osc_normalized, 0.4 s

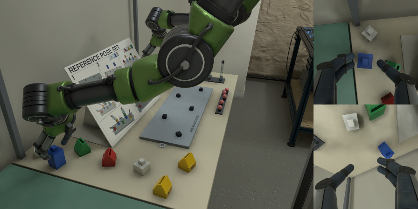R 671 -382 129, 39 -5 -92, 33 94 9, 54, tips 0 -36 145, 12 35 147, -12 35 147. L 638 313 68, 41 -4 -91, -9 -100 0, 51, tips 0 35 145, 12 -33 147, -12 -33 147. Base. Camera 81 751 550, 39 -79 -47, -90 -44 0

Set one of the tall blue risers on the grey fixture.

[0.000, 0.000, 0.000, 0.000, 0.000, 0.000, 0.15, 0.000, 0.000, 0.000, 0.000, 0.000, 0.000, 0.000, 0.000, 0.000, -0.001, 0.004, -0.061, 0.000, 0.000, 0.000, 0.26, 0.000, 0.009, 0.000, 0.000, -0.008, 0.000, 0.000, -0.008, 0.000, 0.000, 0.000, 0.000]
